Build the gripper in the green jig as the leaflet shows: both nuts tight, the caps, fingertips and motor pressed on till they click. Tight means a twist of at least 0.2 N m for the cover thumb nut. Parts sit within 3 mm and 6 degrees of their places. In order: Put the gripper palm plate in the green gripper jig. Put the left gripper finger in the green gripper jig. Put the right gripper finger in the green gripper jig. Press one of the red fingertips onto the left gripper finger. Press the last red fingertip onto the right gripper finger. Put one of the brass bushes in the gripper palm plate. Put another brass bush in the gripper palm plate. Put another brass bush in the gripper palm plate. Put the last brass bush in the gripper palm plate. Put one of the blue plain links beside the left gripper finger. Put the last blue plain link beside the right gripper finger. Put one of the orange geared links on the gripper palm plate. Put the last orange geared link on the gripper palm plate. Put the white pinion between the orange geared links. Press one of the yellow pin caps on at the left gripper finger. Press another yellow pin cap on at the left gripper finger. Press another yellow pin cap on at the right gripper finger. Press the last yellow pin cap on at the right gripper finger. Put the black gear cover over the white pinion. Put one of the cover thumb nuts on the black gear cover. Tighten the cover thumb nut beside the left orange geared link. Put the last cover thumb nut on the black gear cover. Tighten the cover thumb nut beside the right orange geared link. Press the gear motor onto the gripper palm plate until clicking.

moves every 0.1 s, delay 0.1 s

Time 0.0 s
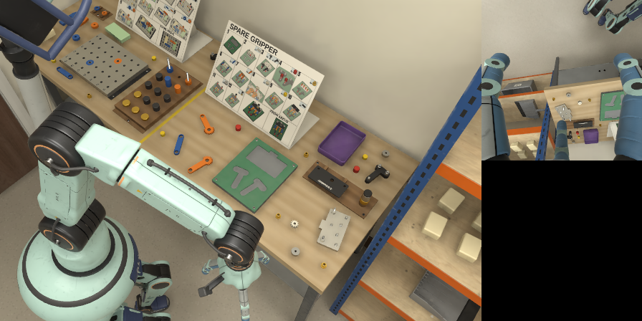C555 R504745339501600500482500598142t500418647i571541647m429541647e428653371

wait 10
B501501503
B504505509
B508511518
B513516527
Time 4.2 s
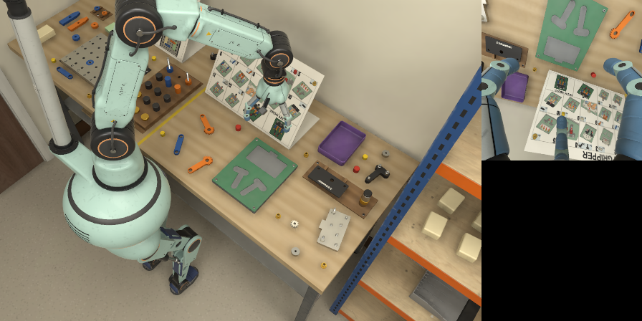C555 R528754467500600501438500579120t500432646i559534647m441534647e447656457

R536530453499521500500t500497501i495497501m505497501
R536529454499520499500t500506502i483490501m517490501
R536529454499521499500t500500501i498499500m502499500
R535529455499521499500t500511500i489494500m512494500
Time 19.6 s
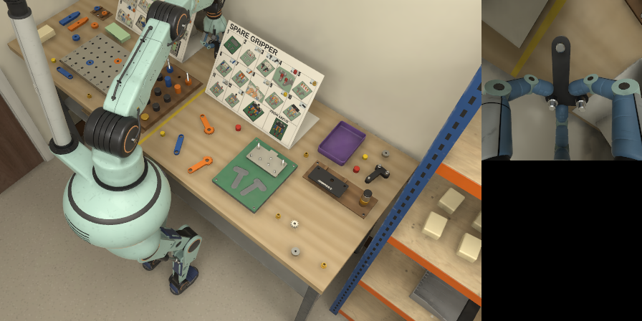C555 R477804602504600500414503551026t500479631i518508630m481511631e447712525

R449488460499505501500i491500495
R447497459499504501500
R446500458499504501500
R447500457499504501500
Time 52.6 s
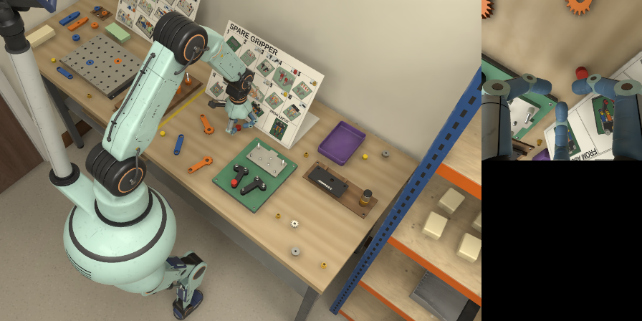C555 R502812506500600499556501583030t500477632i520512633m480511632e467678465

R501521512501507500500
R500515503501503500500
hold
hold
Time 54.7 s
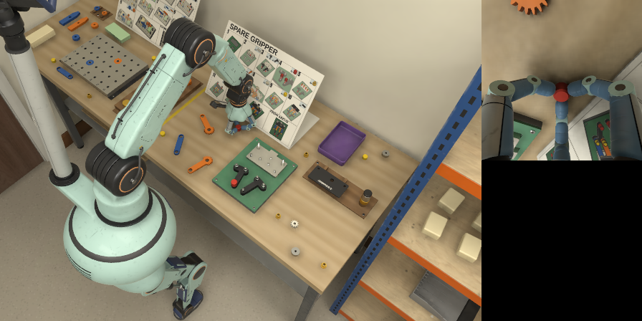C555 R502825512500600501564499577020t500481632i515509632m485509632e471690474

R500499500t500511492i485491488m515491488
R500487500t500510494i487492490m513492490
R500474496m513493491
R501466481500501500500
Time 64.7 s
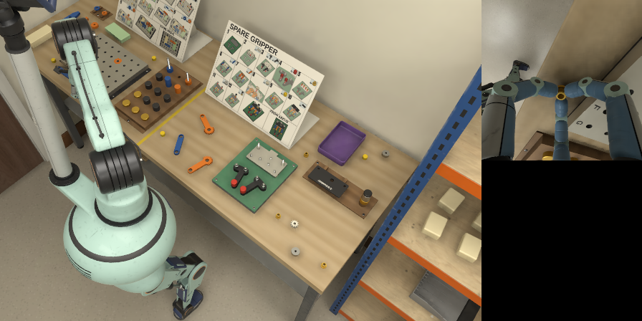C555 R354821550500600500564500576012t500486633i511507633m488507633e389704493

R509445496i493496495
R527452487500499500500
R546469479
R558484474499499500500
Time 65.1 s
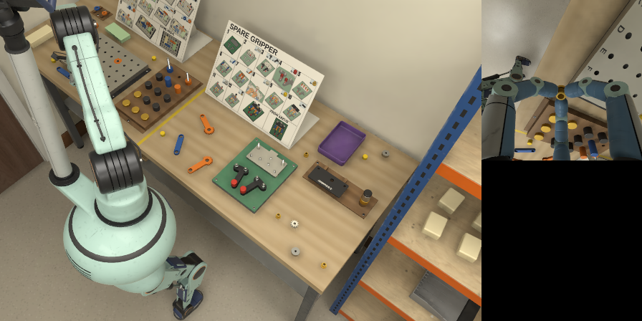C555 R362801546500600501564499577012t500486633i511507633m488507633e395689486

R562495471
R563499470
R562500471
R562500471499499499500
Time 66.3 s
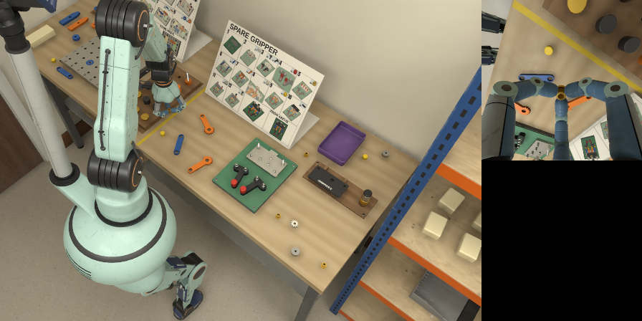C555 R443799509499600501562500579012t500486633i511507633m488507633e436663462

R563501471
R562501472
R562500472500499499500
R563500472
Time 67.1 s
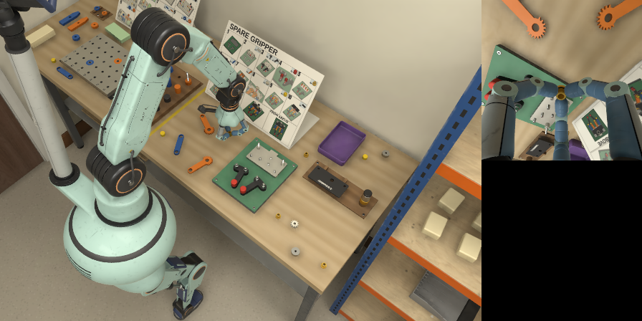C555 R498799484499600501559500580012t500486633i511507633m488507633e458665451

R544530481
R527535489
R510531497500499499500
R502519500
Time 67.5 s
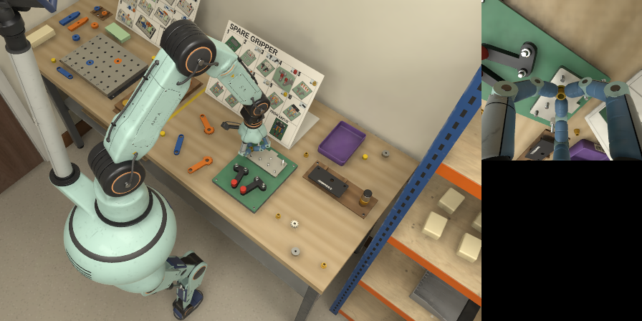C555 R514811477499600500559500581012t500486633i511507633m488507633e473674452

R500509500
hold
hold
hold
R500501501
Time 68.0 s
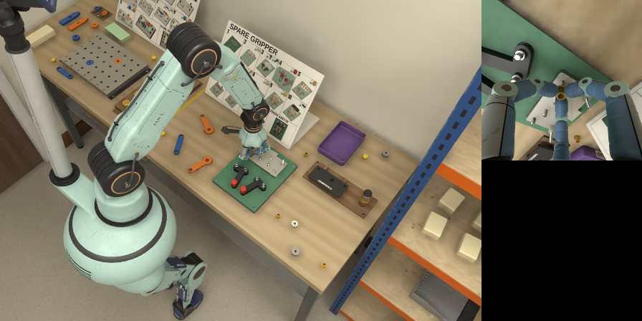C555 R514815477500600500559500581012t500486633i511507633m488507633e476677454

R500503502
R500505503499497499500
R500505502499490499500
R500505500500484500500i494495495m509497494
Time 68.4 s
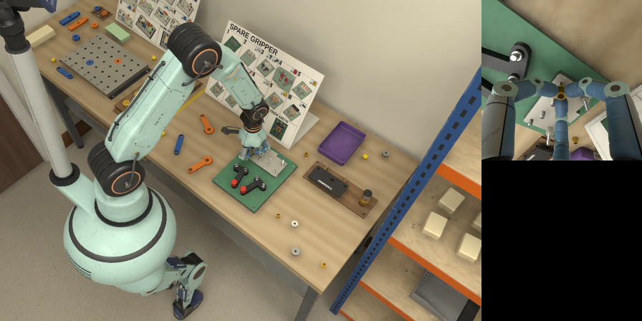C555 R514816478501600499556500583012t500486633i511507633m488507633e476678455

R500504500501482500500
R500505500500485500500
R500505500500492500500
R500505500
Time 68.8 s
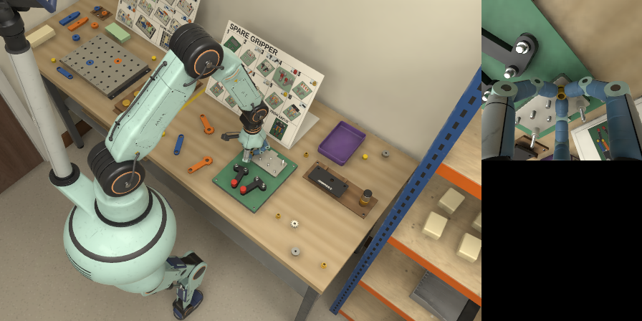C555 R514818478501600500535500594012t500486632i512506633m488507633e477679455

R500505500
hold
hold
hold
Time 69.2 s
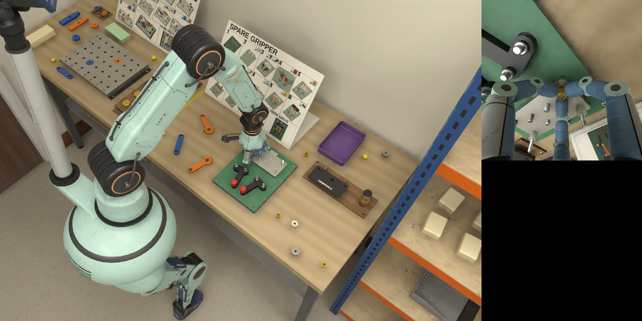C555 R514820478501600500535500594012t500486632i512506633m488507633e478680456

Rt500503498i496498497m504498497
R500501500t500501500i499500500m501500500
R500500500t500498500i502501500m498501500
R500497500t500495500i504502500m496502500
R500487500t500494500i506503500m494503500
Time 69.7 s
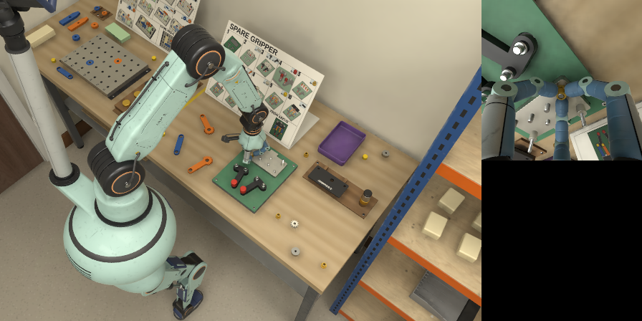C555 R514820478501600500535500594012t500486632i512506633m488507633e478680456

R504476498t500496500i504503500m496502500
R518469492500506500500
R534469486500513500500
R547480480500517501500
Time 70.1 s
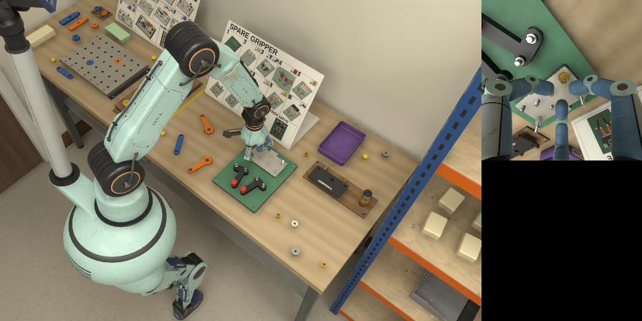C555 R517810476501600500538499593023t500480632i517509633m483510633e475675452

R557492477500518501500
R561499481499518500500
R562500489499518499500
R557501510500519499500
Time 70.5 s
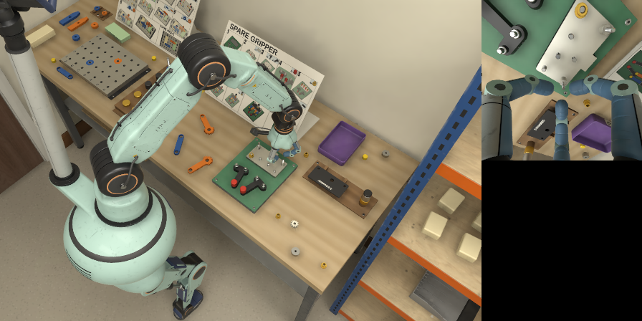C555 R540805467500600500561500579024t500480632i517510633m483510633e483680446

R547505529500518499500
R534518537500517499500
R522531534500516499500
R511534521500511499500
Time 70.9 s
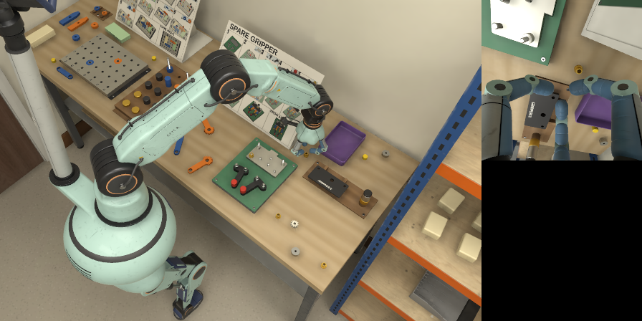C555 R561808476499600500580501560024t500480632i517510633m483510633e495696450

R503529508501506499500
R499517502501503499500
hold
hold
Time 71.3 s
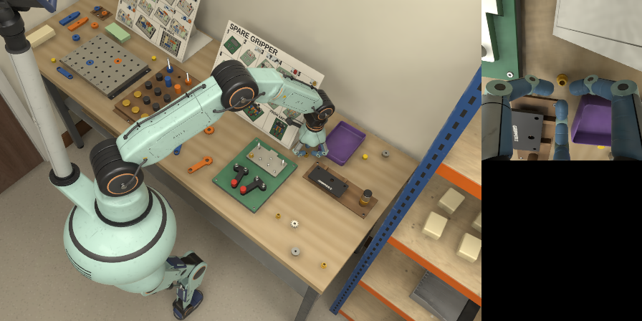C555 R564820482500600500587500550024t500480632i517510633m483510633e499706453

R500500500
R500502500
R499511501
R498519502
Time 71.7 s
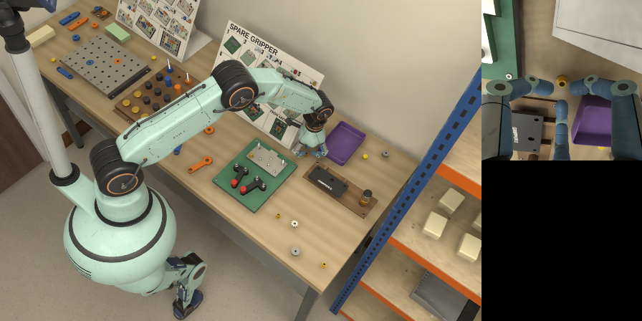C555 R564820482500600500587500550024t500480632i517510633m483510633e499706453

R499515502
hold
hold
hold
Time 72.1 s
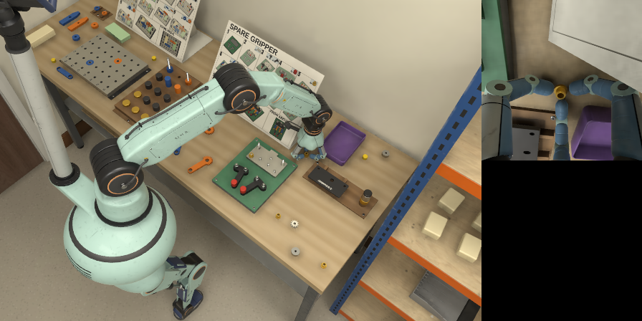C555 R563826482500600500587500550024t500480632i517510633m483510633e500710454

Rt500506500i496498500m505497500
hold
Ri496498500
Rt500504500i495497500m505497500
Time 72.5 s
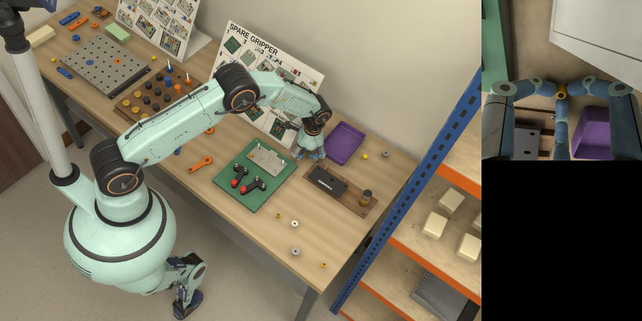C555 R563826482500600500587500550015t500485632i514508633m487508633e500710454

Rt500504500
Rt500504500i496498500
Rt500501498i497498497m503498497
Rt500503497i494497495m506496495
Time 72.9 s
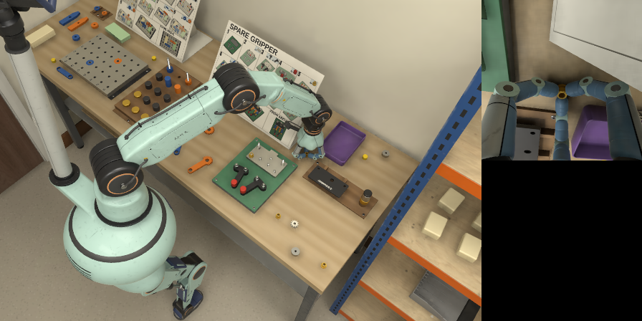C555 R563825482500600500587500550011t500487634i512507634m488507634e500710454

Rt500504496i492495493m508495493
Ri492496494
R500494500
R500483500
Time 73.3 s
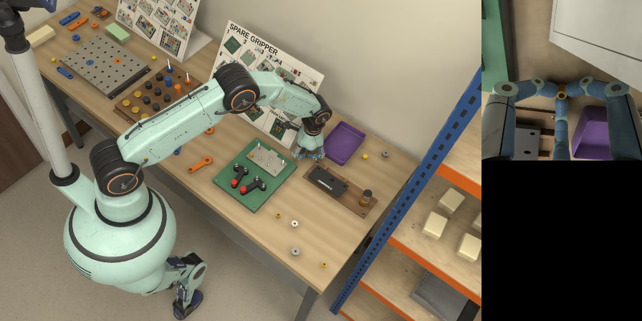C555 R563825482500600500587500550012t500486633i512507633m488506633e500710454

R499469497500499500500
R497456492500496500500
R492457478500495500500
R485473460500494500500
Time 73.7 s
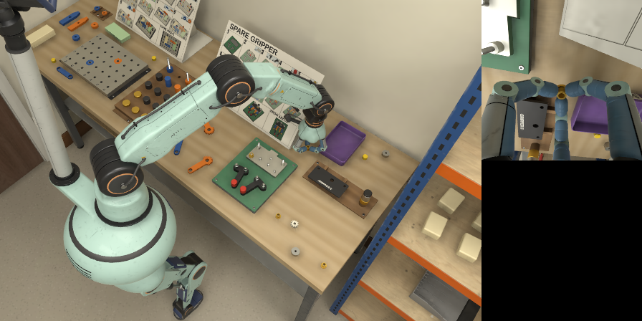C555 R562810480501600500585499553012t500486633i512507633m488506633e496701452

R472486458500493500500
R455495473500493501500
R444499493499494501500
R441500510499494500500
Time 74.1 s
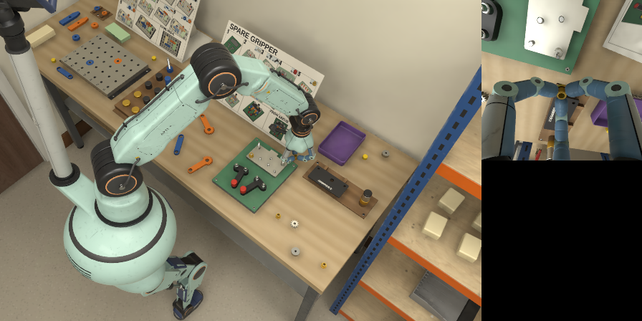C555 R547805466501600501579499561012t500486633i512507633m488506633e488684445

R443504517499494501500
R450510517499494501500
R463517513500495501500
R481522507500497501500
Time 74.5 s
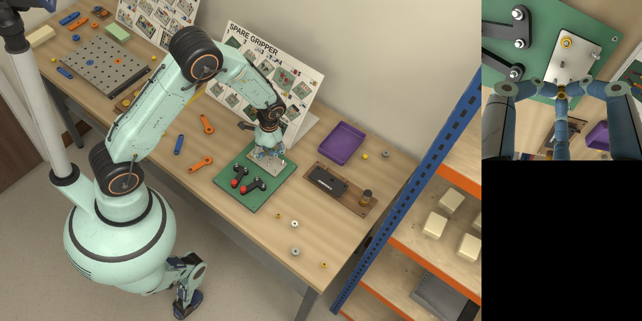C555 R524808472501600500573499568012t500486633i512507633m488506633e477676449

R494520502
R500511501
R500504500
hold
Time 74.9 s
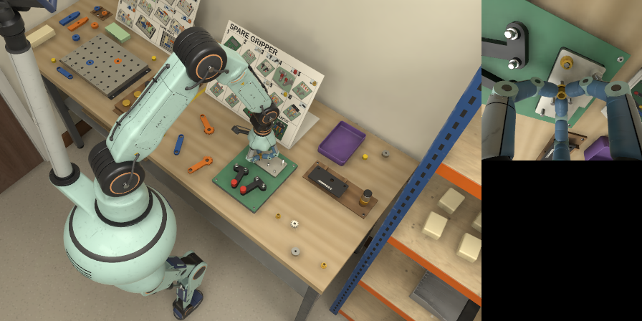C555 R521815473500600500572500569012t500486633i512507633m488506633e479679452

hold
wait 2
R501502501501499499500
R501503501501495499500
R500504500500489500500
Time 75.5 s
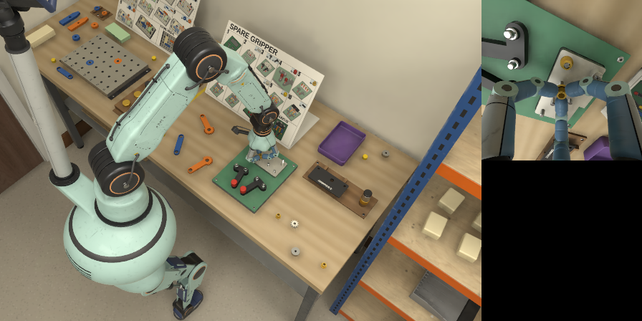C555 R521815474501600500572499569012t500486633i512507633m488506633e479679452

R500505500500484500500
R500505500500482500500
R500504500500485500500
R500505500
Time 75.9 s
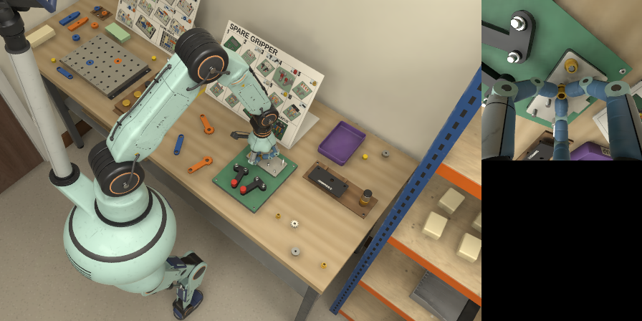C555 R521817474501600501555499583012t500486633i512507633m488506633e480680452

R500505500
R500504500
hold
hold
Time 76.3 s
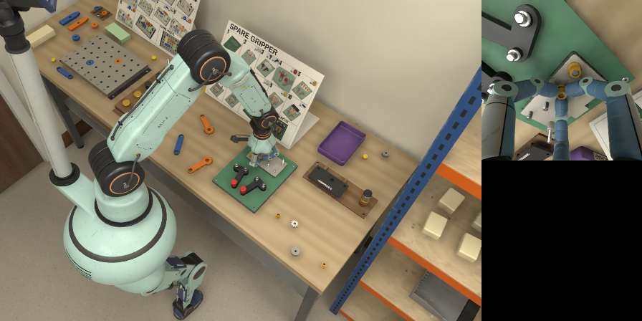C555 R521819474501600501550499586012t500486633i512507633m488506633e481682453

Ri493496495m508496494
R500501500t500502499i497498498m504498498
Rt500499500i500501500m499500500
R500500500t500497500i502501500m498501500
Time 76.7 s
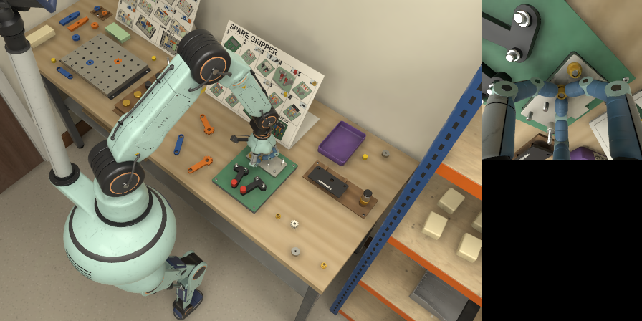C555 R521819474501600501550499586012t500486633i512506633m489506633e481682453

R500497499t500495500i504503500m496502500
R501488497t500495500i505503500m494504500
R502479492
R507480473
